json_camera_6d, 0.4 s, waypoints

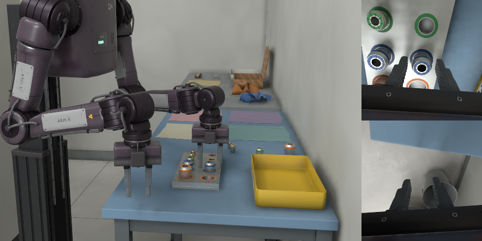R -103 172 1083, 0 97 24, 99 -3 12, 35. L 90 134 1378, 0 97 23, 100 2 -8, 46. Base. Camera 493, 0 -97 -23
{"right": {"position": [-0.103, 0.172, 1.083], "rotation": [-0.122, -0.237, 0.964, 0.992, -0.029, 0.119], "gripper": 0.035}, "left": {"position": [0.090, 0.134, 1.378], "rotation": [0.086, -0.229, 0.970, 0.996, 0.022, -0.083], "gripper": 0.046}, "base": [0.000, 0.000, 0.000]}

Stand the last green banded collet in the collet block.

{"right": {"position": [-0.103, 0.171, 1.083], "rotation": [-0.122, -0.237, 0.964, 0.992, -0.029, 0.119], "gripper": 0.035}, "left": {"position": [0.096, 0.109, 1.379], "rotation": [0.086, -0.228, 0.970, 0.996, 0.022, -0.083], "gripper": 0.046}, "base": [0.000, 0.000, 0.000]}
